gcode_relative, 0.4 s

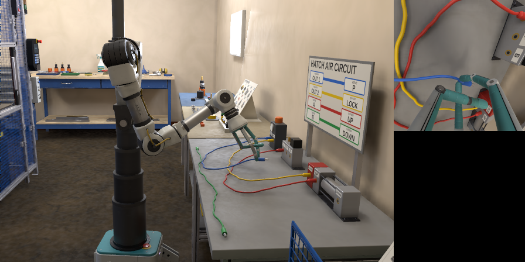R 585 -116 63, 51 -17 -85, 81 -25 53, 34, tips 0 53 154, 8 2 200, -8 2 200. Base. Camera 402 -1666 545, -5 97 -23, 100 5 1

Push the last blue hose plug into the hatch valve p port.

G91 G1 X32.9 Y76.3 Z-1.8 A0.6 B2.0 C15.3 S47.8
